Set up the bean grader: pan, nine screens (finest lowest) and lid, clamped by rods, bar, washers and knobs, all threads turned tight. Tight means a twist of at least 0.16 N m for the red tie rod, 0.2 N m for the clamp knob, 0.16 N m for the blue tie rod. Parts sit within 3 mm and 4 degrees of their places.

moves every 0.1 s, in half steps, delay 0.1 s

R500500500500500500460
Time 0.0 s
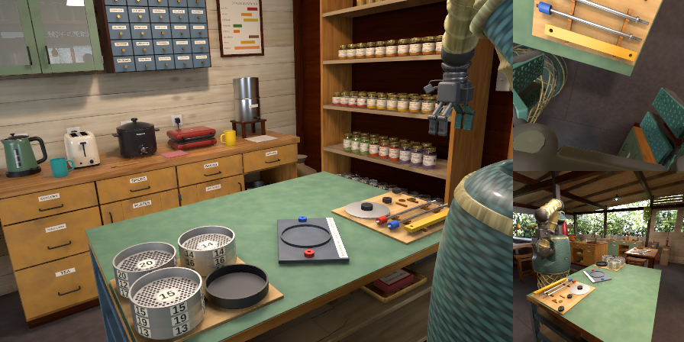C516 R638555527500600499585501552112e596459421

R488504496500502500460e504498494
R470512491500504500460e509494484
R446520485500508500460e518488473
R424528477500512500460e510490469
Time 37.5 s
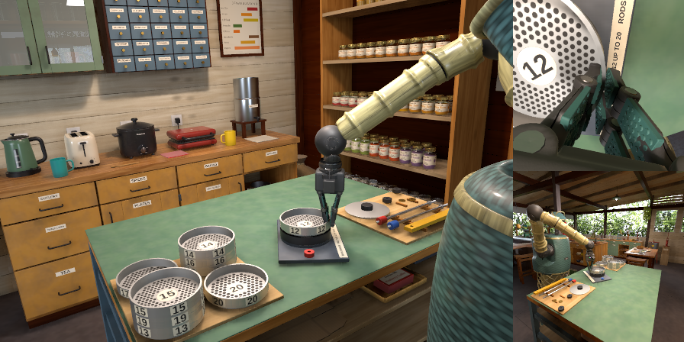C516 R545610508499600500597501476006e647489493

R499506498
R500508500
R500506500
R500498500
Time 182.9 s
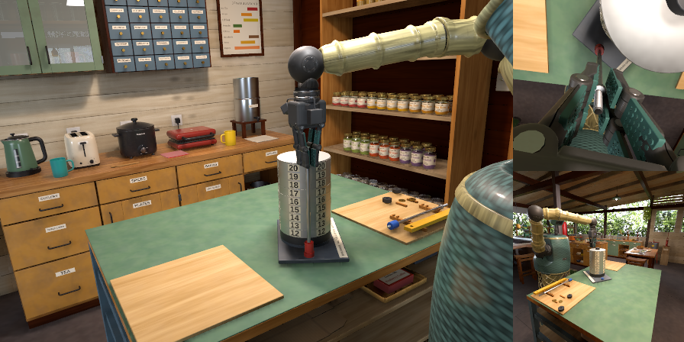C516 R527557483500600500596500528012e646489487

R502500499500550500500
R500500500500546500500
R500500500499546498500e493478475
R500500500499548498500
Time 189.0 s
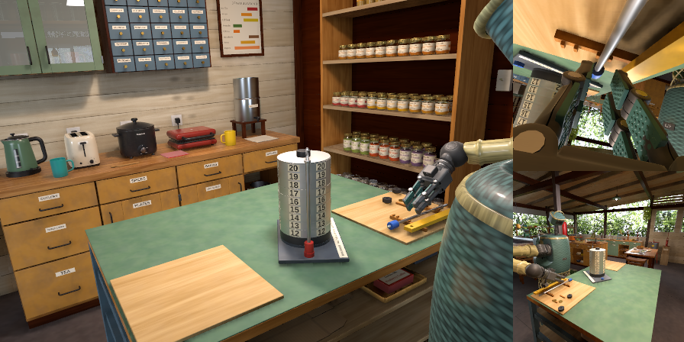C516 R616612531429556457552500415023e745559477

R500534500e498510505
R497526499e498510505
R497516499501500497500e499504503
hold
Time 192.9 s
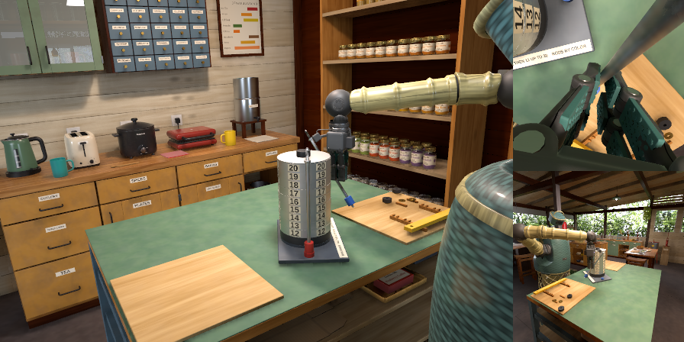C516 R558588547497600501548500588009e673524509

R446488510509436533500e517540513
R448488509505436532500e514548516
R449488507503436533500e507558521
R449490507498436532500e500564523
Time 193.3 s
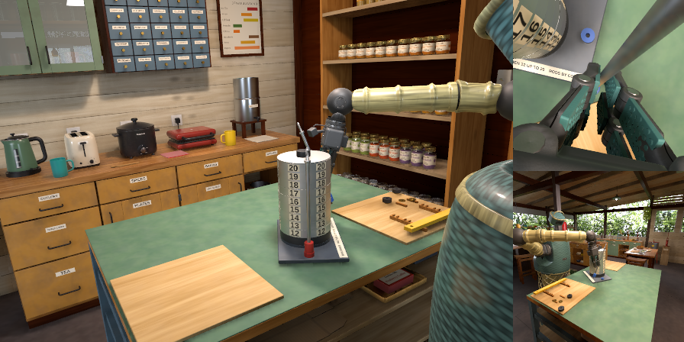C516 R547586549474597500501500600009e676532511

R451492506494436532500
R451494504490436531500
R456504502488444527500
R465514504489456523500e463562521
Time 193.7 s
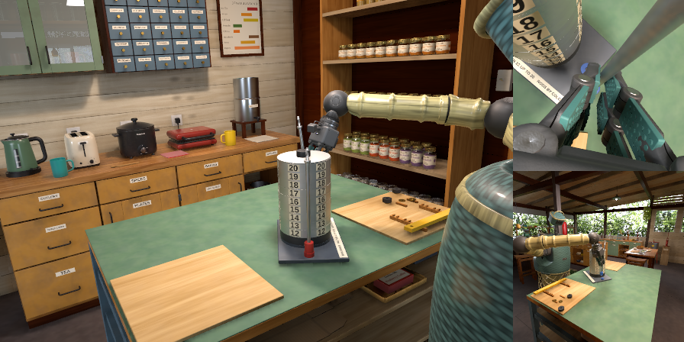C516 R536584550458588478455501589009e672545517

R479526501492472513500e474552515
R491534499496486506500
R495524498
hold
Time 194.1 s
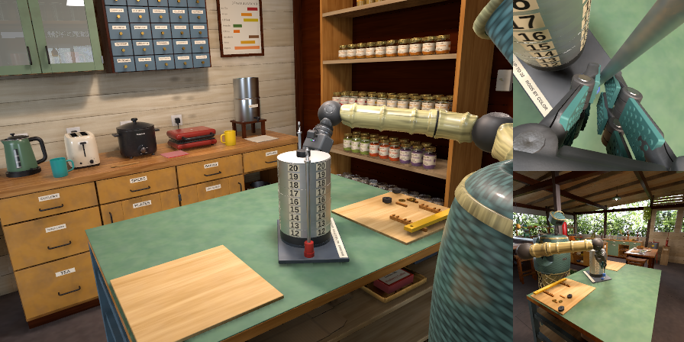C516 R533590551456583465439501579009e666555520

hold
hold
hold
R501500497
R502500493
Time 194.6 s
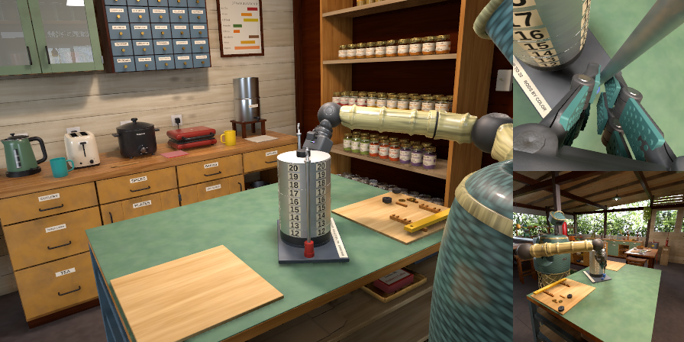C516 R532591551456583465439500579009e666556520

R501500489
R501500489
R501500489
R501502489
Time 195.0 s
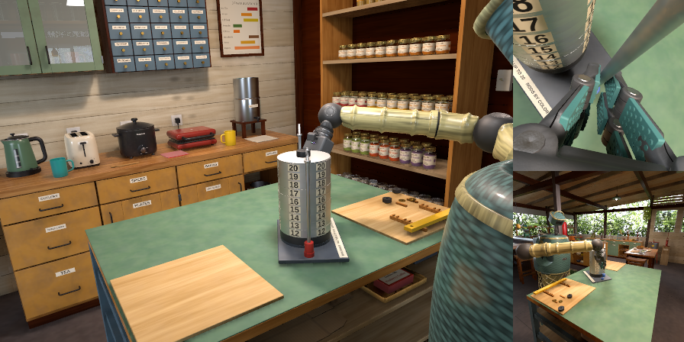C516 R533591549456583466439500579009e667555520

R501502489
R501500489
R501500489
R501500489
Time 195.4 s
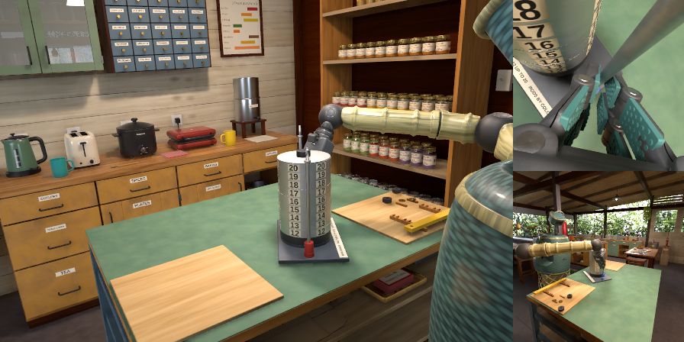C516 R533592546456583466439500579009e668555520

R501502489
R501506491
R500508494
R499508498
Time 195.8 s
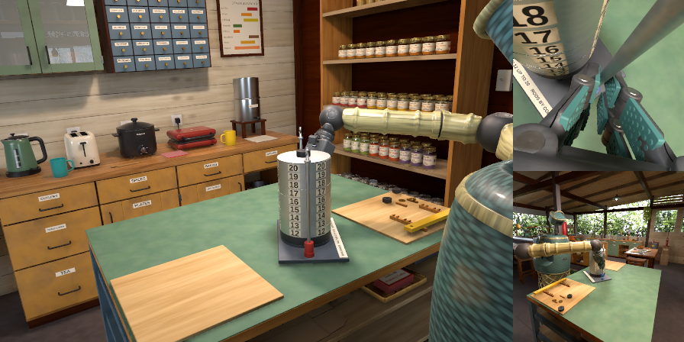C516 R533593545456583466439500579009e669555520

R500508500
R500508500
R500510500
R498498501
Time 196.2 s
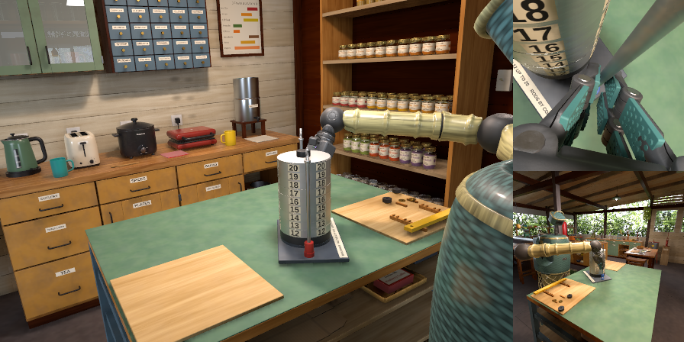C516 R533594544455582465439500579009e669556520

hold
hold
hold
hold
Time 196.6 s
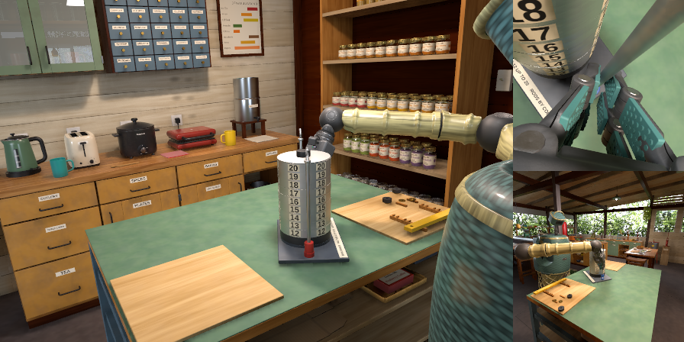C516 R533594545456583466439500579009e669556520

hold
R499496498
R499492498
hold
hold
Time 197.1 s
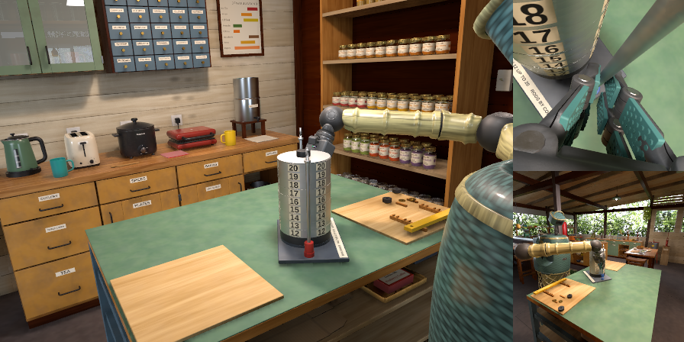C516 R533593544456583466439500579009e669555520

hold
R499500498
R499502496
R497506497
R497508499
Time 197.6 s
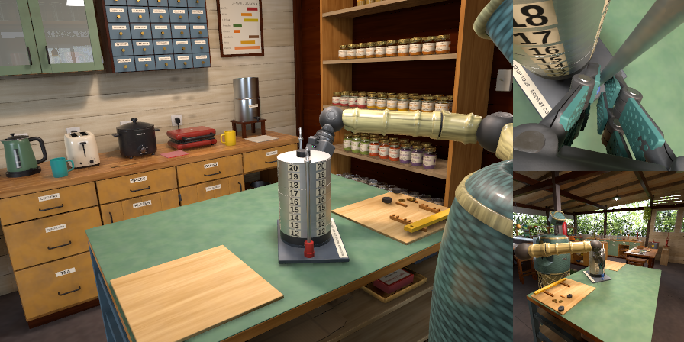C516 R533594544456583465439500579009e669555520

R500508500
R500508500
hold
R500506500
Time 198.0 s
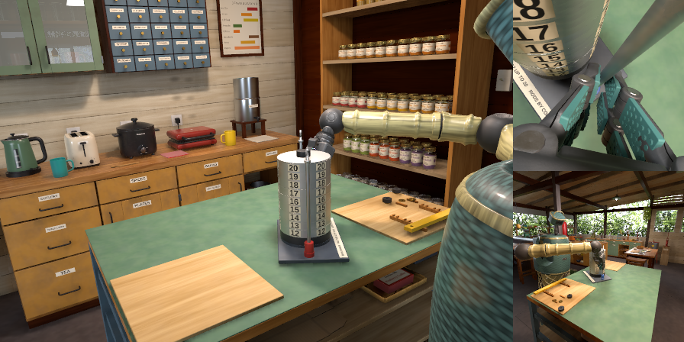C516 R532595544456583465439500579009e669556520

R500500500
hold
hold
hold
hold
hold
R499500498500500500523
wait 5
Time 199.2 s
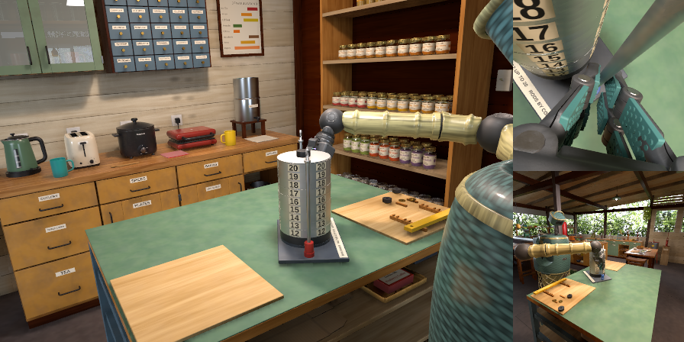C516 R533595544455583465439500579014e669556520

hold
hold
R500488500
R500470500
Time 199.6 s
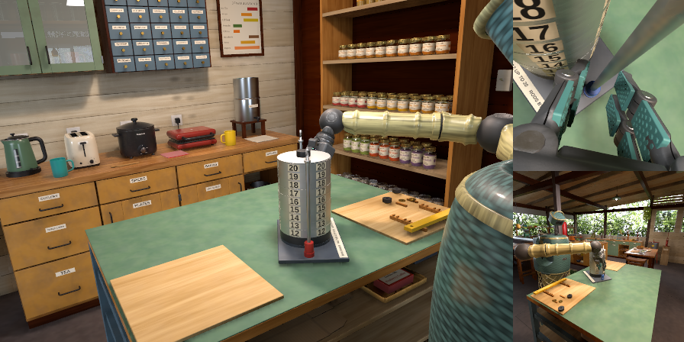C516 R533595544456583465439500579033e669556520

R497444499502500499500
R497422497505500496500e487460494
R497414497509500489500e476448491
R496422495514500480500
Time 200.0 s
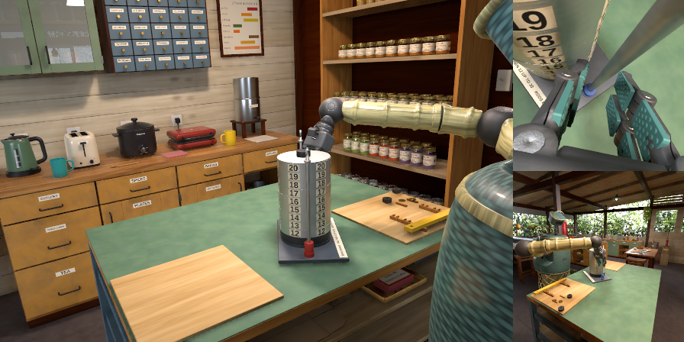C516 R532584544456584467439500579033e668550519

R492436494519500474500
R491446493522500473500
R493454492522500473500
R494456494522500471500
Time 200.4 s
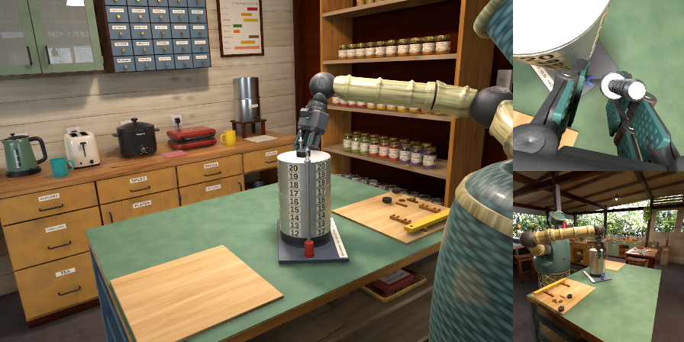C516 R531569543471593478439500579033e659535515

R494460496522500471500e446444478
R494462494520498472500
R494466496517500477500
R494474496515500482500
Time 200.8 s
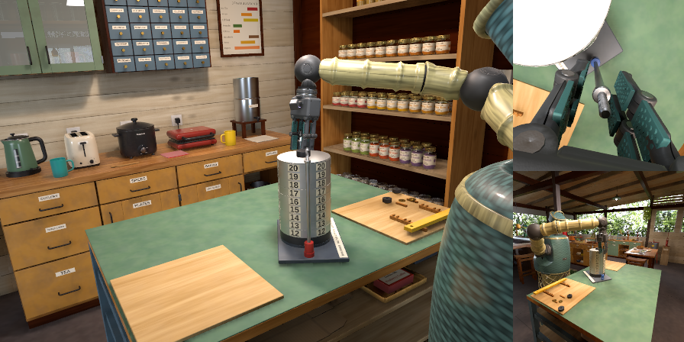C516 R530560542491599493439500579033e648522510

R497486497509500489500
hold
R500500500502500499500
hold
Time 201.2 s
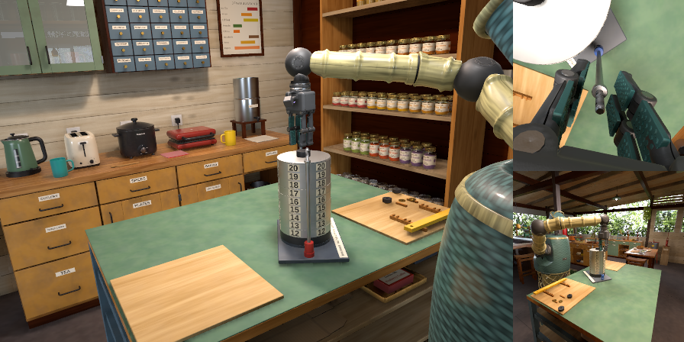C516 R530556542500600500439500579033e643516507

hold
hold
hold
hold
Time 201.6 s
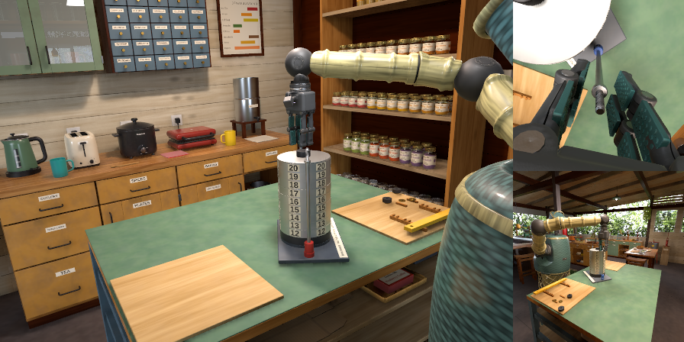C516 R530556542500600500439500579033e643516507

hold
R500500500
hold
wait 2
R497500499500500500492
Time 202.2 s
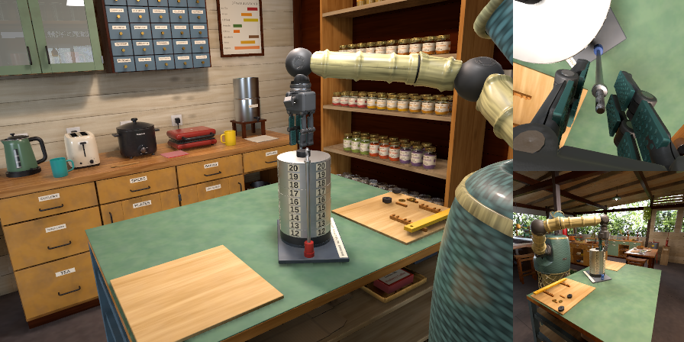C516 R530557542500600500439500579033e643516507

R496498499500494500500
R497498499500462500500e496514508
R500498500500428500500
R500500500500412500500e500524513
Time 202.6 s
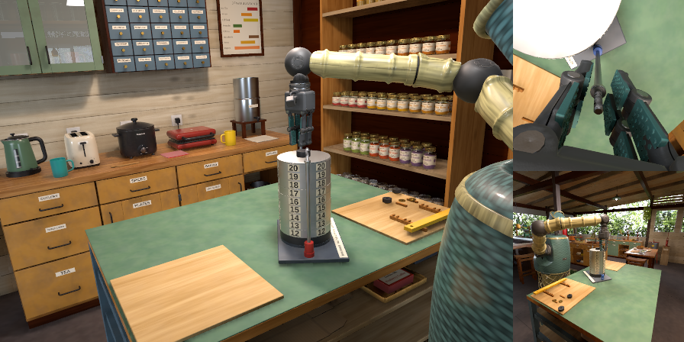C516 R529556542500600500424500565025e643517508

R499500498500410500500
R499500498500410500500e498524511
R499500498500410500500
R500500500502412499500e497522510
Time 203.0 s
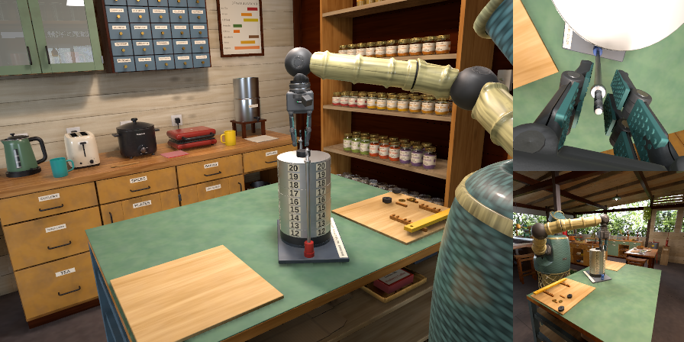C516 R529556542500600500400500502025e643522511

R500500500502412499500e499506503
R500502500500410500500e501492497
R499498498500418500500
R499500498500450500500
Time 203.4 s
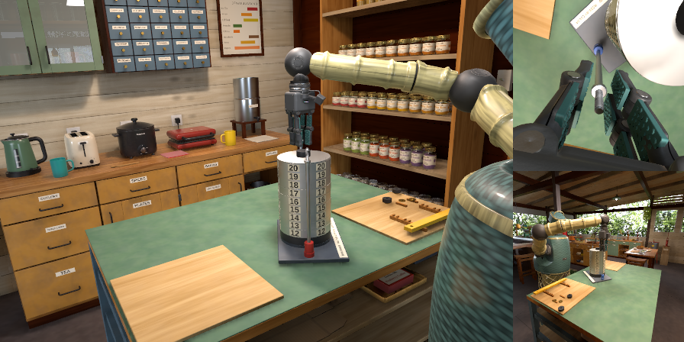C516 R529556542500600500420500439025e643524511

R500500500500482500500
hold
R499498498500500500476
hold
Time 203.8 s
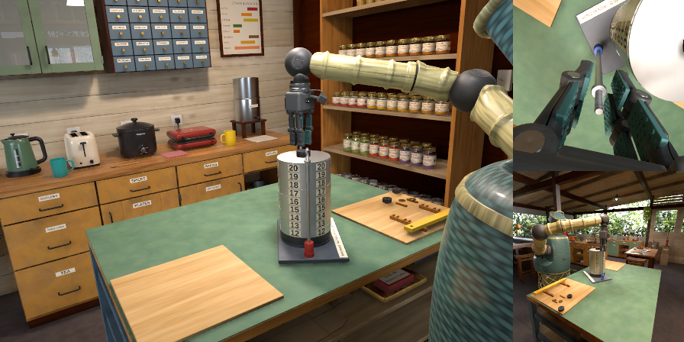C516 R529556542500600500430500428025e643524511

hold
hold
hold
hold
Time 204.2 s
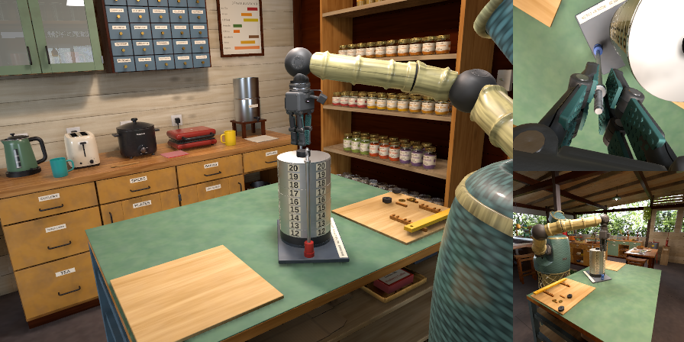C516 R529556542500600500430500428012e642524511

R500500500500544500500e501496497
R500500500500588500500
R500500500500600500500e502476489
R500500500500600500500
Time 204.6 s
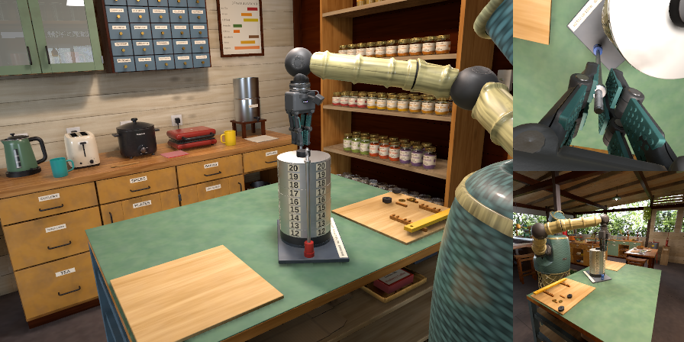C516 R529556542500600500407500463012e643522510

R500500500500602500500e500474487
R500500500500604500500
R500500500499602498500e497474484
R500500500499602498500
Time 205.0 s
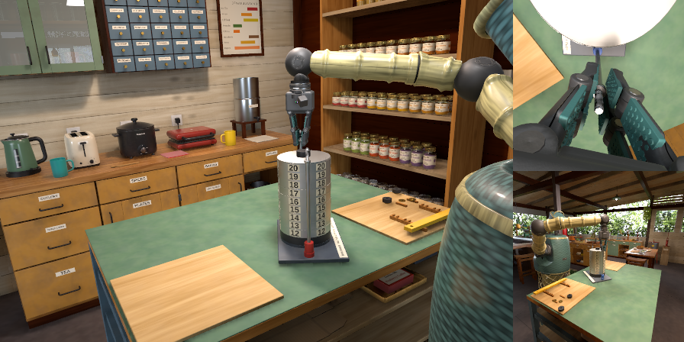C516 R529556542499600500408499539012e643516507

R500500500499602498500e497472484
R500500500500602500500
R500500500500602500500e496470482
R500500500500604500500
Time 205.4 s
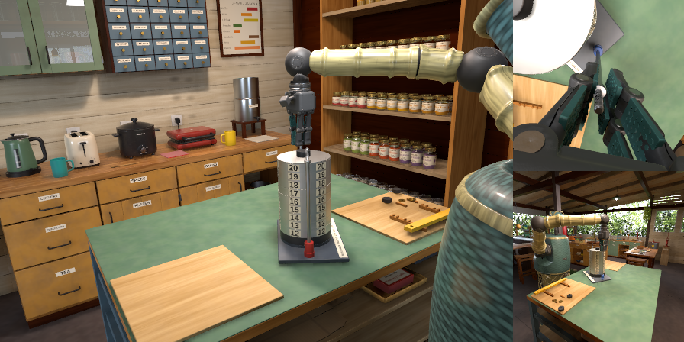C516 R529556542500600500462500592012e643510504

R500500500499602498500e493470479
R500500500499602498500
R500500500500602500500e492468475
R500500500500602500500
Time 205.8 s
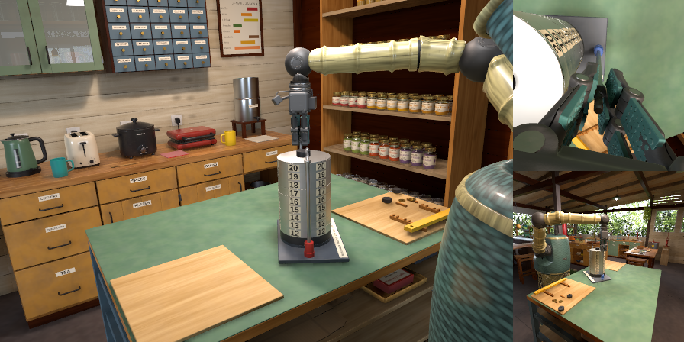C516 R529556542500600500538500592012e641503499

R500500500500602500500e489468474
R500500500499602498500
R500500500499602498500e484466472
R500500500500604500500
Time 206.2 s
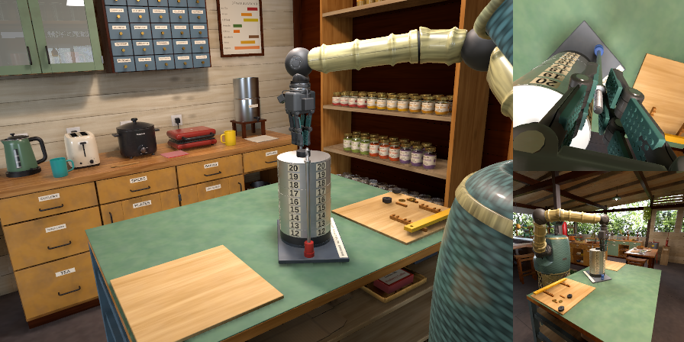C516 R529556542500600500592500539012e639496493

R500500500500602500500e482466466
R500500500500602500500
R500500500499602498500e477466464
R500500500499602498500
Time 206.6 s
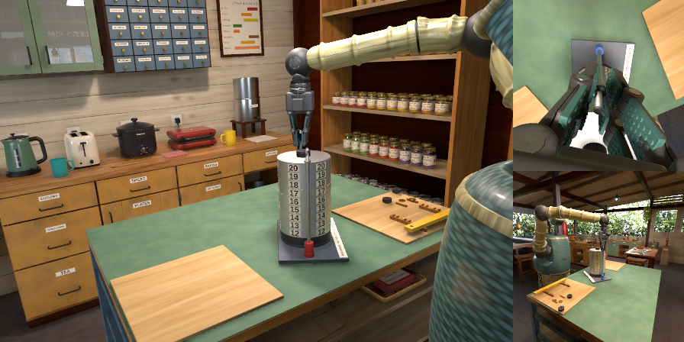C516 R529556542499600500593501463012e635488486

R501500502499602498500e472468461
R500500500500602500500
R500500500500602500500e466470457
R500500500501596497512
